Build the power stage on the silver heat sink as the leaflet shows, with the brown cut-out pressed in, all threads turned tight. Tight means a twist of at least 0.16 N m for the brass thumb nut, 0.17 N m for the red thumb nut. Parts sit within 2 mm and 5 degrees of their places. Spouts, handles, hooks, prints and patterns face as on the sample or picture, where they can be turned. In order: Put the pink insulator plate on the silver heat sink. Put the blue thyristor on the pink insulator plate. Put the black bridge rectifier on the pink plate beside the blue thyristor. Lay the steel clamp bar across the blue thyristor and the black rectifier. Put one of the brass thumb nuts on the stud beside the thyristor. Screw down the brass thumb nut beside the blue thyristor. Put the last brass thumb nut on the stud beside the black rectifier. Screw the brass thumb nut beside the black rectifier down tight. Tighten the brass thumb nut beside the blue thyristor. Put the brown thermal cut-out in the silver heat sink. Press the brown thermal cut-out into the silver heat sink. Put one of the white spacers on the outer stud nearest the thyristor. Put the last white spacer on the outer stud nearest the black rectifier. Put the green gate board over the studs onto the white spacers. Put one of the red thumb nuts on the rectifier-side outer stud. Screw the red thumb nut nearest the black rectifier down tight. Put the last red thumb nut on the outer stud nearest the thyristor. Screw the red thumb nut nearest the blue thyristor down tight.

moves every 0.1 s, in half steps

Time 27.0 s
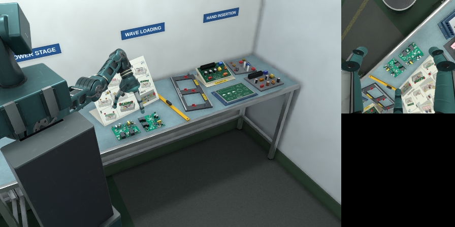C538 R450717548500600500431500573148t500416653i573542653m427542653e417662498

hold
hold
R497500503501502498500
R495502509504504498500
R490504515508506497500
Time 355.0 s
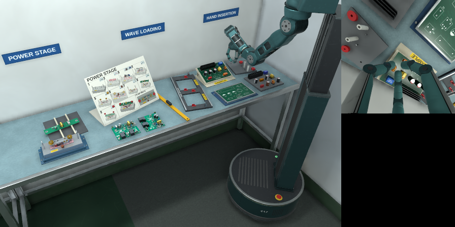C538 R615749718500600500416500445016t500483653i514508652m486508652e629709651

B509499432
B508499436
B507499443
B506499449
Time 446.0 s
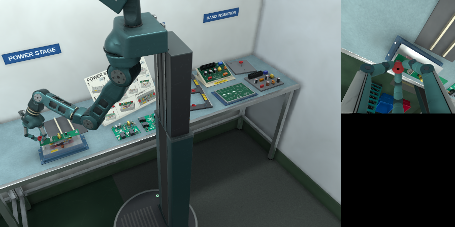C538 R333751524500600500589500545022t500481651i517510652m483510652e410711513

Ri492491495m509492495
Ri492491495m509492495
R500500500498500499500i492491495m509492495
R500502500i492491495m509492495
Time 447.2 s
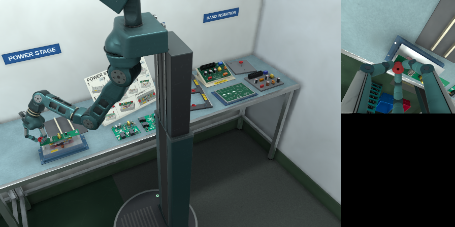C538 R333753524500600500589500545022t500481652i516509652m483510652e410711513

Ri492491495m508492495
Ri492491495m508492495
R500500500i492492495m508492495
R500494500i492492496m508492496
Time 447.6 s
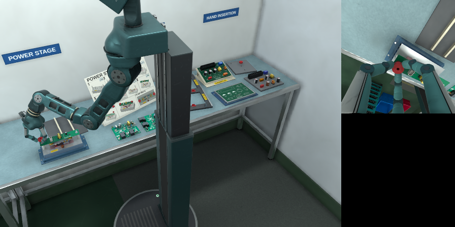C538 R333753524500600500589500545022t500481652i517510652m483510652e410711513

R500490500i492491496m508492496
R500490500i492491495m508492495
R500494500i492491495m509492495
Ri492491495m509492495
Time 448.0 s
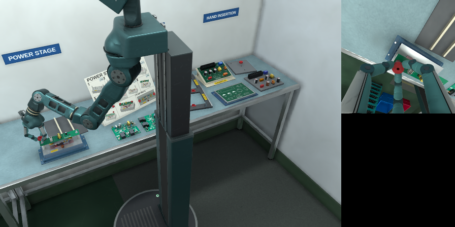C538 R333752525500600500589500545022t500481652i517510652m483510652e409711513

Ri492491495m508492495
Ri492491495m508492495
Ri492491495m508492495
Ri492491495m508492495
Ri492491495m508492496
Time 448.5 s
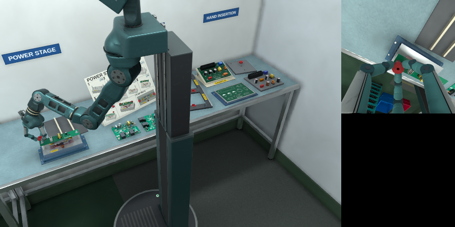C538 R333751525500600500589500545022t500481652i517510652m483510652e409711513

Ri492491495m508492496
Ri492491495m508492496
R501502498i492491495m508492495
R503506497i492491495m508492495
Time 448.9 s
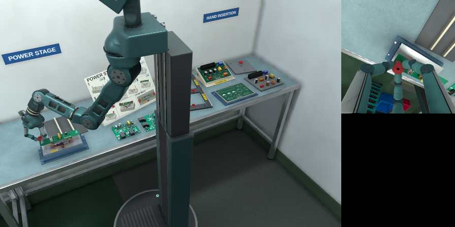C538 R333752524500600500589500545022t500481652i517510652m483510652e409711513

R503508497i492491495m508492495
R501508498i492491495m508492496
R500506500i492491495m508492496
R500506500t500508497i492491495m508492496
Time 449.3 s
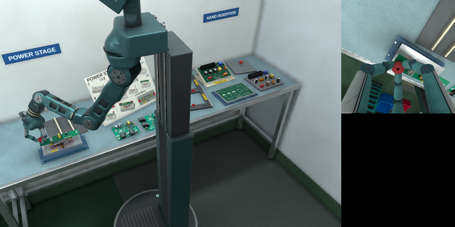C538 R333753524500600500589500545022t500481652i516509652m483510652e410711512

Ri492491495m508492495
Ri492491495m508492495
Ri492491495m508492495
Rt500509496i492491495m508492496
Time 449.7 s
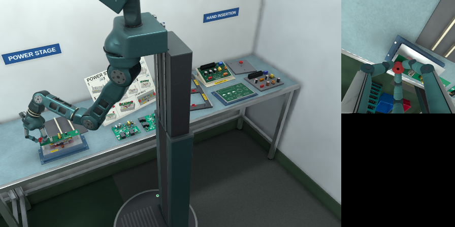C538 R333754524500600500589500545022t500481652i516510652m483510652e410712512

Ri492491495m508492496
Ri492491495m508492496
Ri492491495m508492495
R500504500i492491495m508492495
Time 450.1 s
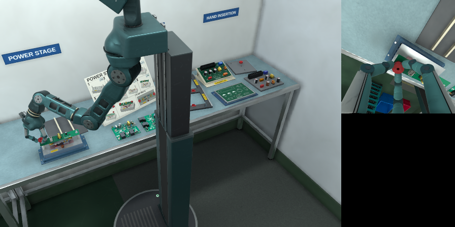C538 R333754524500600500589500545022t500481652i517510652m483510652e410712512

R500506500i492491495m508492495
R500508500t500508497i492491496m508492496
R501506498i492491495m508492496
R501504498t500508496i492491495m508492496
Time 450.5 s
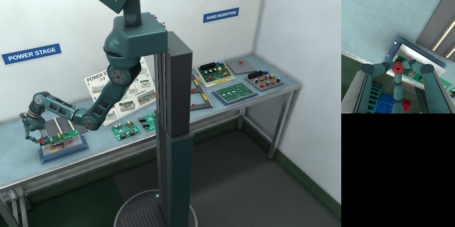C538 R333755524500600500589500545022t500481652i517510652m483510652e410712512

Rt500509496i492491495m508492496
Ri492491495m508492496
Rt500508497i492491495m508492496
R500500500t500506498i494493497m506494497
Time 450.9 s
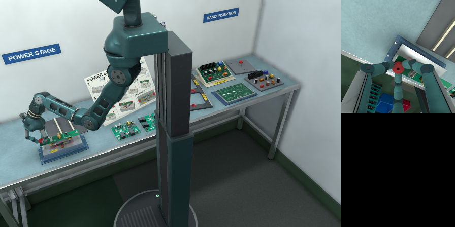C538 R333755524500600500589500545022t500481652i517510652m483510652e410712512

Rt500502499i498498499m502498499
Rt500500499i501500500m499500500
Rt500499500i501501500m499501500
Rt500498500i501501500m499501500
Rt500498500i502501500m498501500
Rt500497500i502501500m498501500
Rt500498500i503502500m497501500
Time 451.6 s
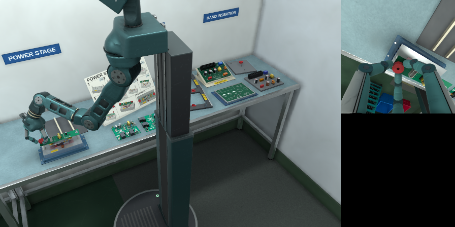C538 R333755524500600500589500545030t500477652i520512653m480512653e410712512

hold
Rt500499501
hold
R500492500t500499500
R500484500
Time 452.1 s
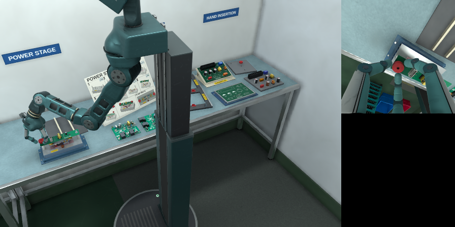C538 R333754524500600500589500545034t500475652i522513653m478513653e410712512

R499480502
R499482502
R500488500
hold
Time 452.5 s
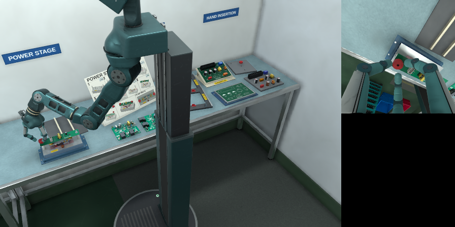C538 R333751524500600500589500545034t500475652i522513653m478513653e409711513

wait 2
Rt500505500i495497500m506497500
Rt500511500i490494500m510494500
Rt500509500i492495499m508496499
Rt500508496i489493494m512493494
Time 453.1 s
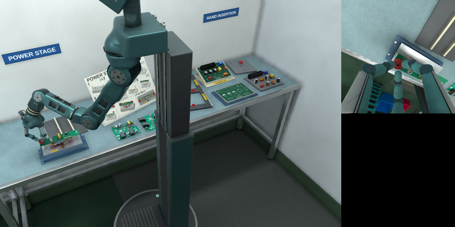C538 R333751524500600500589500545016t500484652i515508653m486508653e409711513

Rt500501500i498499500m503499500
Rt500503499i496497498m505497498
Rt500513494i485491491m515491490
Rt500499501i501501501m499501501
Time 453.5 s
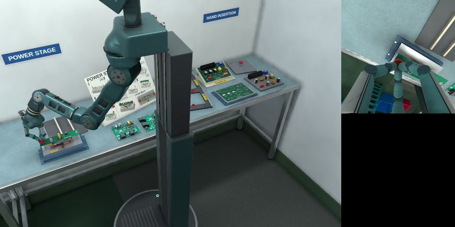C538 R333751524500600500589500545000t500491649i507504649m494503649e409711513

Rt500500501i499499500m502499500
Rt500497501i502501501m499501501
hold
Rt500506497i492496496m507496496
Rt500512494i485491491m514492491
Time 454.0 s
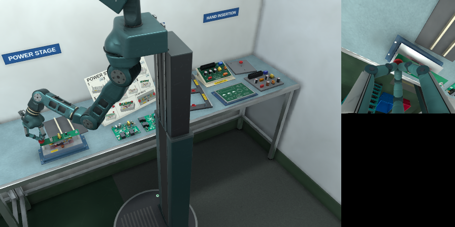C538 R333751524500600500589500545000t500491649i507504649m494503649e409711513

hold
Rt500495503i505503503m495503503
R500500500502478501500m494503503
R497500500502436501500
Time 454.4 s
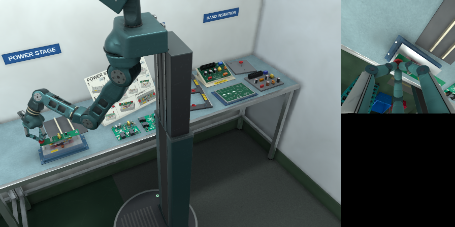C538 R333751524500600501583500556007t500488652i510506652m490506652e409711513

R499500502500404500500
R499500502500394500500
R499502502500394500500
R498506499500394500500
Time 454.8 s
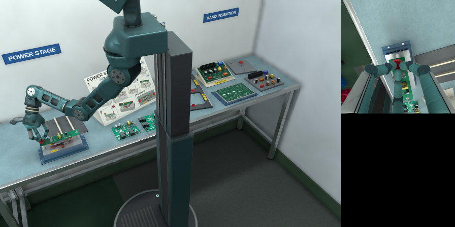C538 R333752525500600501520499598009t500487652i511506652m489506652e400703518

R500508497498442499500
R501512498500528500500
R503514500500590500500
R506514500500612500500m500500501
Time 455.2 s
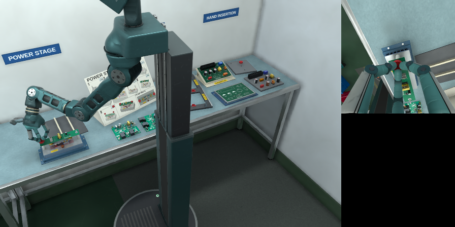C538 R333753525500600501543500590009t500487652i511506652m489506652e400703518

R504514498500616500500
R501514498500616500500t500504498i496498498m503498498
R500510497499616502500t500508497i492495496m507496496
R498502499499616502500t500508496i491495496m508496496
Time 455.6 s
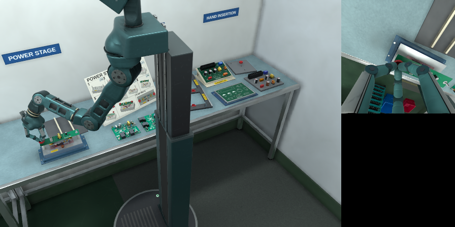C538 R333753524500600500596500528001t500489651i507504650m493504649e410712512

R499494502t500508496i493496496m507496496
R499490502500478503500t500497502i505503503m496503503
R502490501502412501500i505503503
R500494500500390500500
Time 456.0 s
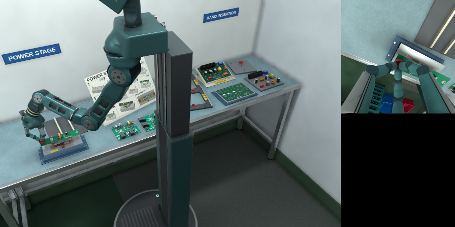C538 R333752524500600501592499540006t500488652i509505652m491505651e410712512

R497498500500386500500t500499500
R496500502500386500500
R497502500500388500500
R499504502498388499500
